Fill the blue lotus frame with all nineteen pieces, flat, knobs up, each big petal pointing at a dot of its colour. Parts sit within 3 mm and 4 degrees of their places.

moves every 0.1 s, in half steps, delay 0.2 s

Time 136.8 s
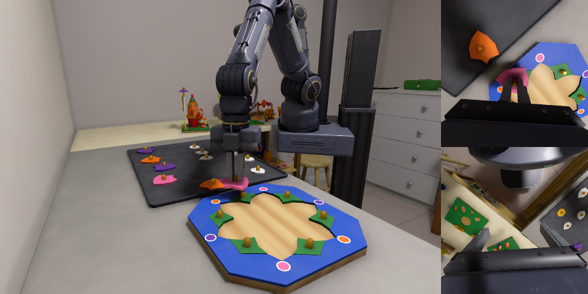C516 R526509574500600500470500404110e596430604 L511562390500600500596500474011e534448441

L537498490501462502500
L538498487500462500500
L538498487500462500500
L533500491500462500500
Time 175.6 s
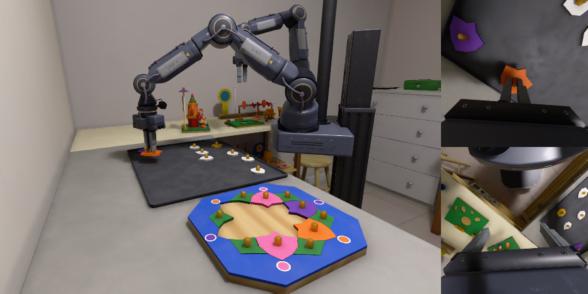C516 R527509574500600500470500404110e596430604 L438563465500600500585500447011e503463478

L568492418499526498500
L572496413499526498500
L572498413500526500500
L570498413500524500500
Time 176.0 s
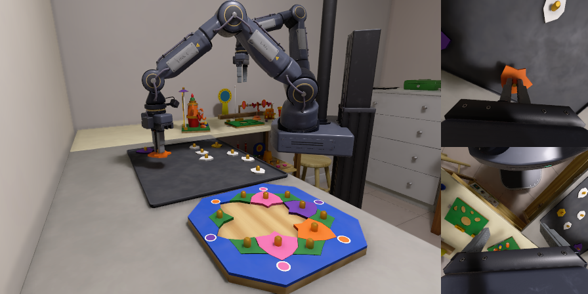C516 R527509574500600500470500404110e596430604 L451562449500600500574500432011e511456467

L570498413500524500500
L569498416500526500500
L572498413500526500500
L571498415498526501500
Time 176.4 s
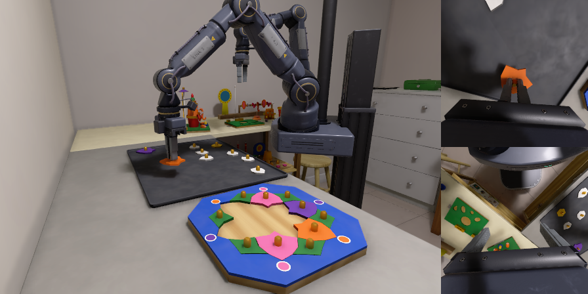C516 R527509574500600500470500404110e596430604 L464562432500600501562500421011e517453459

L571498415498524501500
L571498415499524498500
L570498413500526500500
L570498413500526500500
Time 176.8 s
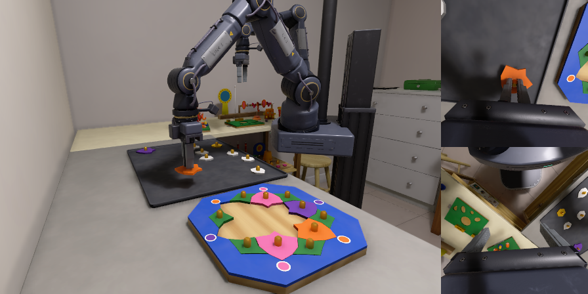C516 R527509574500600500470500404110e596430604 L480562411500600500544500410011e526451447

L570496413500526500500
L570496413500526500500
L569498418498526501500
L564502426498526501500
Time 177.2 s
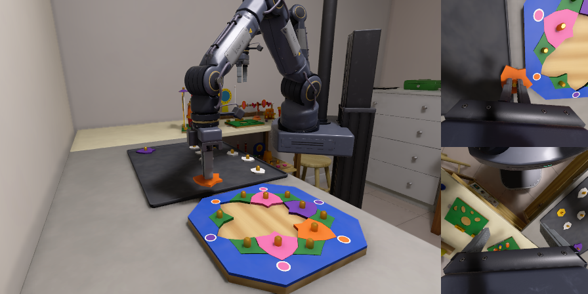C516 R527509574500600500470500404110e596430604 L495562392500600501526501403011e532452438

L554504435500526500500
L540510451500522500500
L530514465498520501500
L520518478498516501500
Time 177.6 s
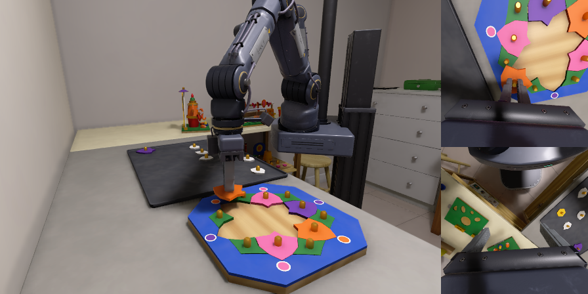C516 R527509574500600500470500404110e596430604 L506563378500600501508500400011e536455431

L511516490500510500500
L505510496
hold
L503498501
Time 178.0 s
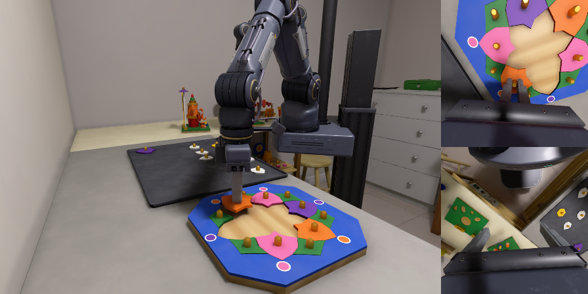C516 R527509574500600500470500404110e596430604 L508567375500600500500500400011e536458428

hold
L503498501
L503502501
L502508499
L502510499
L503510501
